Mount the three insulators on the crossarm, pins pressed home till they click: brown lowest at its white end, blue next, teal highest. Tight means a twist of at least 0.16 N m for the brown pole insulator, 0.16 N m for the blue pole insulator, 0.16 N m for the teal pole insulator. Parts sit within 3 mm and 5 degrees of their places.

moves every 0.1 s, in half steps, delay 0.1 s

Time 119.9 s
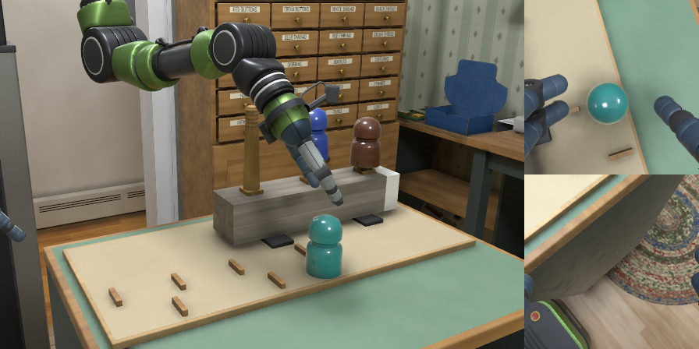C519 R407585425556581486486493401126t500425646i512574647m488574647e318535483 L525567447551586507514500401070t500544646i512457647m488457646e432529521

hold
L498520499t500497500i500503500m500503500
L498542499t500493499i500505500m500505500
L498556499t500498500i500503500m500502500
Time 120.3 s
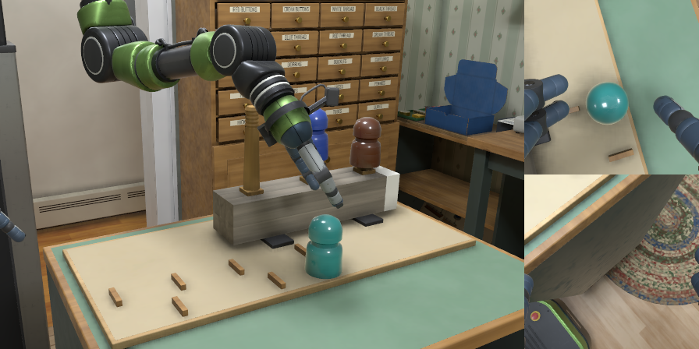C519 R407585425556581486486493401126t500425646i512574647m488574647e318535483 L525569446551586508515500401068t500543646i512458647m488458646e432528521

L500558500t500492499i500507500m500507500
L500554500t500502500i500499500m500499500
L498552501t500496500i500504500m500504500
L498550501t500490500i500510500m500510500
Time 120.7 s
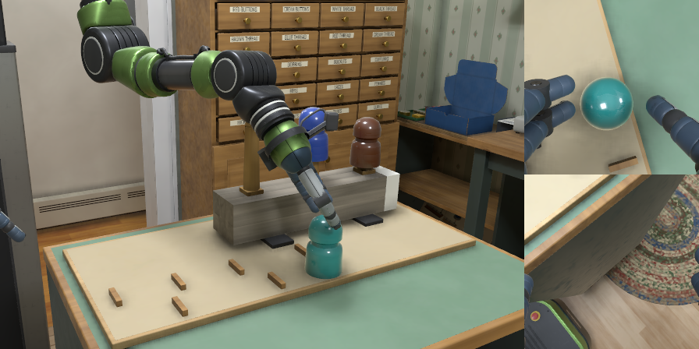C519 R407585425556581486486493401126t500425646i512574647m488574647e318535483 L525578446551586508515500401059t500538645i512462647m488462646e432528520

L498546501t500496500i500503500m500503500
L498532501t500488498i500509499m500509499
Lt500483495i500513497m500515497
Lt500477492i500519495m500520495
